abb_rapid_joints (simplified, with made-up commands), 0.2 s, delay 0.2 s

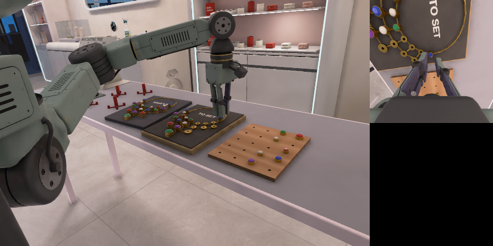R joints -22 104 81 88 76 100 54, 725 -213 65, 0 0 -100, 85 -53 0, 18. Torso joints 578. Base. Camera 23 -373 346, 85 35 -40, 35 -93 -9
MoveAbsJ [-22.5,104.5,80.6,87.8,75.6,99.8,54.4], v10, fine, tool0;
g_MoveTo 17.9;
Set_torso [577.7];
Set_base [0.0,0.0,0.0];

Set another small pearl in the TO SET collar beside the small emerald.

MoveAbsJ [-14.2,107.0,82.0,85.9,73.3,99.0,34.1], v300, fine, tool0;
g_MoveTo 22.9;
Set_base [0.0,0.1,0.0];
